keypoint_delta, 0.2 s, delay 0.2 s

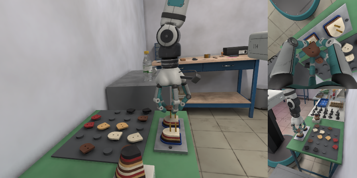R 119 225 544, 0 100 0, -97 0 23, 44, tips 0 -30 146, 28 -9 146, 18 24 146, -18 24 146, -28 -9 146. Base. Camera 303, -2 26 97, 100 9 0

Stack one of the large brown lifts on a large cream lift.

R500506500486499502515499496t500508497i488502495m493491496r507490495l512502495 B500500500
